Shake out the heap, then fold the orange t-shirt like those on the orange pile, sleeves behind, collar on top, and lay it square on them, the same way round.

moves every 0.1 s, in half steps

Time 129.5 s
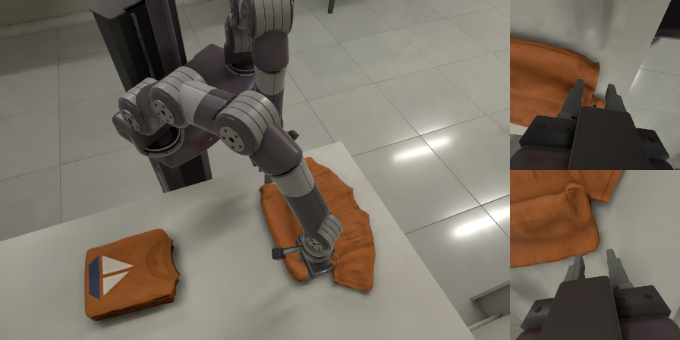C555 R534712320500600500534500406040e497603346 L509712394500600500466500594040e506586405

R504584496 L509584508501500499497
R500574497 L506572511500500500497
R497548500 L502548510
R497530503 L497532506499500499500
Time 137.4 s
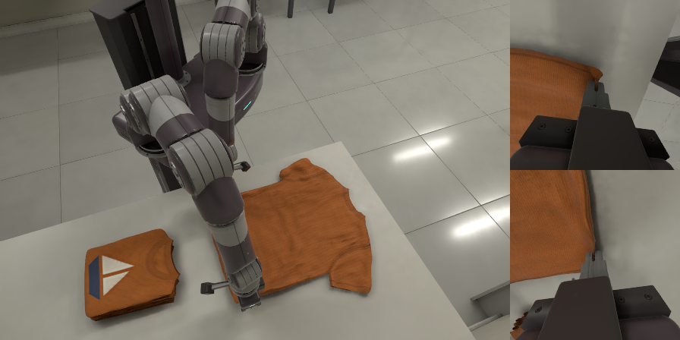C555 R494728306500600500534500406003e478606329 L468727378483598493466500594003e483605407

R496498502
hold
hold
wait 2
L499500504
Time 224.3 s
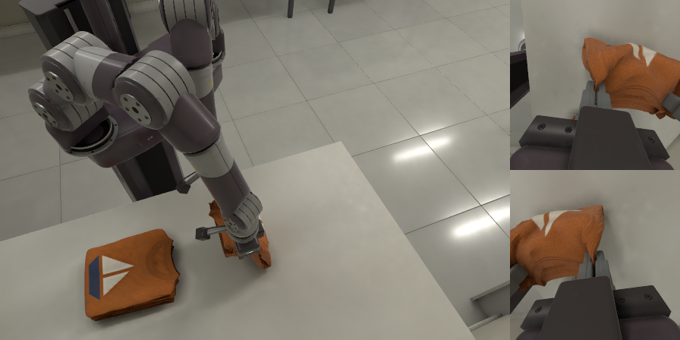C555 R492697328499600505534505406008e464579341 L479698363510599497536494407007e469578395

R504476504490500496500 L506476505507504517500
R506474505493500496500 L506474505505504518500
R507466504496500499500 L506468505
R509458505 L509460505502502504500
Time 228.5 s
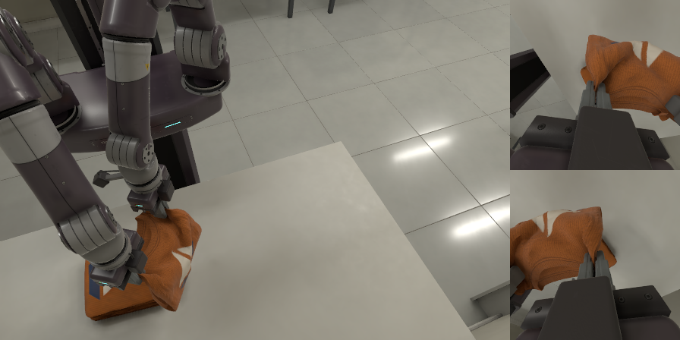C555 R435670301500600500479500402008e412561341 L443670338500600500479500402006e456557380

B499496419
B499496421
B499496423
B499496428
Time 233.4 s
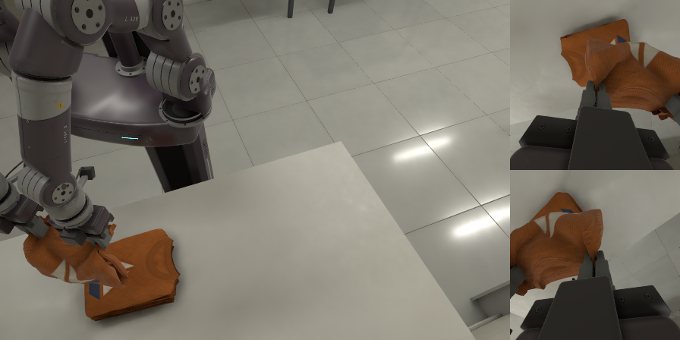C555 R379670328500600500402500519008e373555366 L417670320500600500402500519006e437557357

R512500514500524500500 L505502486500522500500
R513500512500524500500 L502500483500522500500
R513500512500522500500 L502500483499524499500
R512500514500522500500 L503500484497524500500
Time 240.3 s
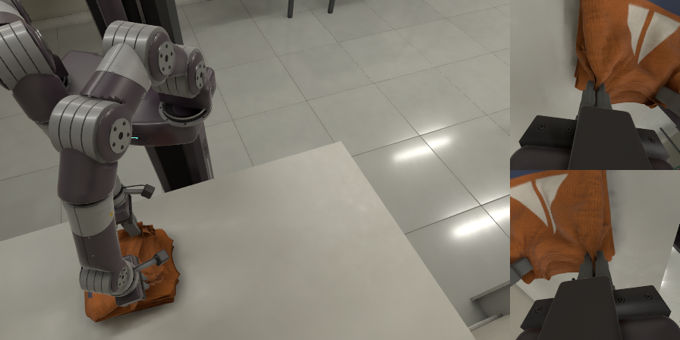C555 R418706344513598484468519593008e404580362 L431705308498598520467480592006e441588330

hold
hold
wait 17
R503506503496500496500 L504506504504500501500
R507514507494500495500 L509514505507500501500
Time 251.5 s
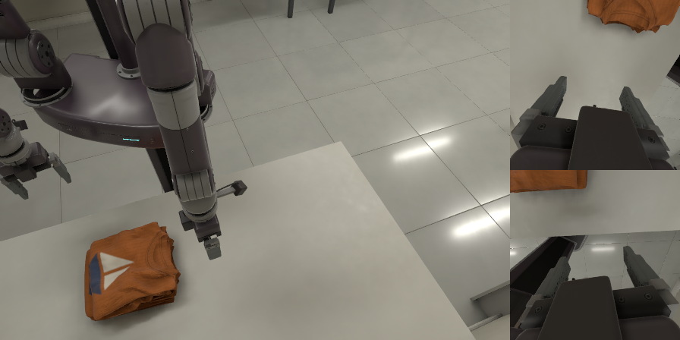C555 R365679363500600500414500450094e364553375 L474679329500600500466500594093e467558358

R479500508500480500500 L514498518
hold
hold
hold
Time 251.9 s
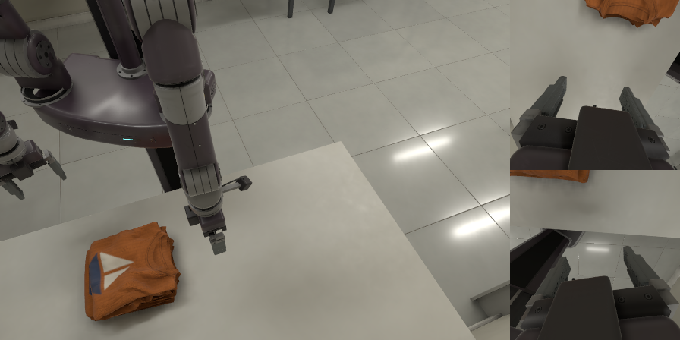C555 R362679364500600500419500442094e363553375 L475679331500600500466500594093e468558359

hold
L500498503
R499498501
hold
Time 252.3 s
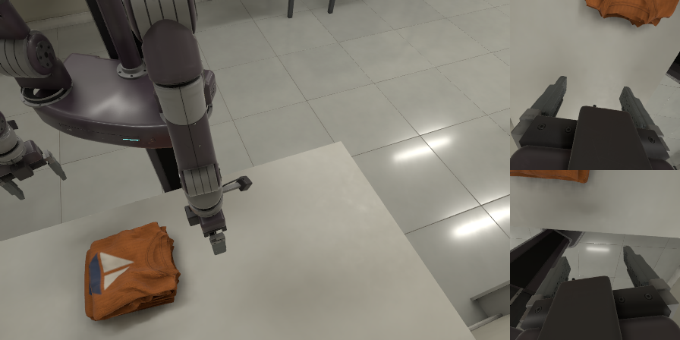C555 R362679364500600500418500442094e362553375 L475679331500600500466500594093e468558359

hold
hold
hold
hold
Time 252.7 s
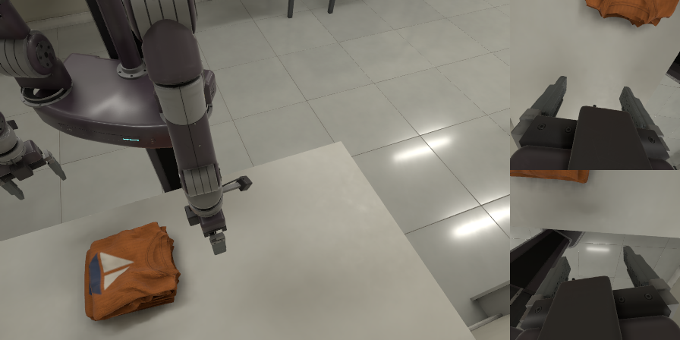C555 R362679364500600500418500442094e362553375 L475679331500600500466500594093e468558359

hold
hold
hold
hold
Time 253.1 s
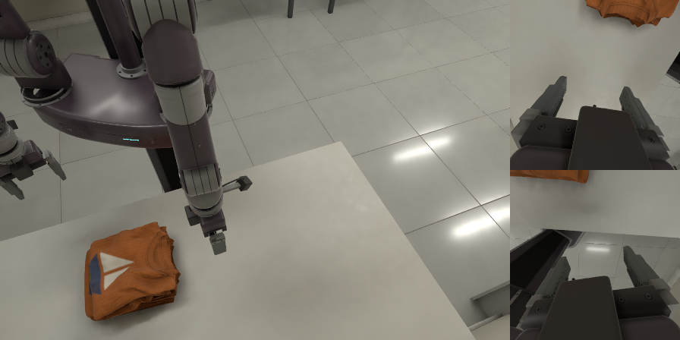C555 R362679364500600500418500442094e362553375 L475679331500600500466500594093e468558359

done
